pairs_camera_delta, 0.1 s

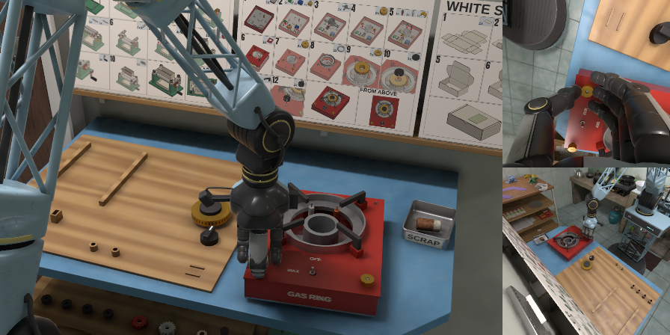R 14 167 1155, 0 84 54, 4 -54 84, 18, tips 0 -20 175, 30 15 176, 0 21 179, -30 14 176. Camera 857, 0 -84 -55

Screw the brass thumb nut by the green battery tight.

position x=-2 y=+0 z=+0 rotation rx=-0.5 ry=+22.2 rz=+14.5 grip=-15 thumb thumb_x=+0 thumb_y=+10 thumb_z=-3 index index_x=+0 index_y=-1 index_z=+0 middle middle_x=+0 middle_y=-9 middle_z=-3 ring ring_x=+0 ring_y=+0 ring_z=+0
